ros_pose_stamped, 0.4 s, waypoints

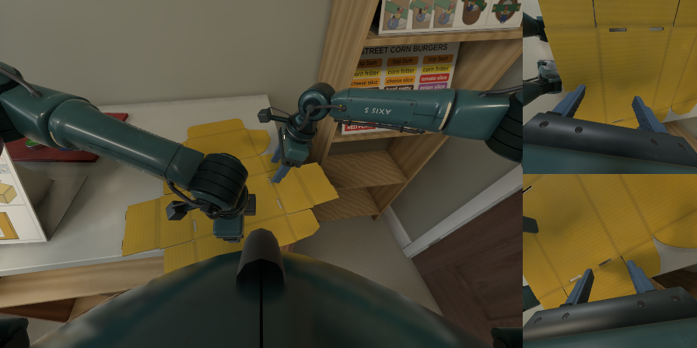R 483 -40 45, -1 34 -94, 100 1 -1, 60. L 336 55 51, 28 0 -96, 96 1 28, 84. Base. Head 0 50. Camera 106 0 472, 64 0 -77, 0 -100 0
right_pose: {position: {x: 0.4833, y: -0.0398, z: 0.0449}, orientation: {x: -0.692, y: -0.701, z: -0.119, w: 0.124}}
right_gripper: {position: 0.0599}
left_pose: {position: {x: 0.3362, y: 0.0553, z: 0.0510}, orientation: {x: 0.698, y: 0.702, z: 0.101, w: 0.099}}
left_gripper: {position: 0.0839}
base: {forward: 0.0000, left: 0.0000, turn_left: 0.000}
head: {pan: 0.000, tilt: 0.874}

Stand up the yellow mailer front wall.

right_pose: {position: {x: 0.4831, y: -0.0397, z: 0.0449}, orientation: {x: -0.692, y: -0.701, z: -0.119, w: 0.124}}
left_pose: {position: {x: 0.3361, y: 0.0556, z: 0.0509}, orientation: {x: 0.698, y: 0.702, z: 0.101, w: 0.098}}
base: {forward: -0.0126, left: -0.0382, turn_left: 0.125}
head: {pan: -0.002, tilt: 0.872}
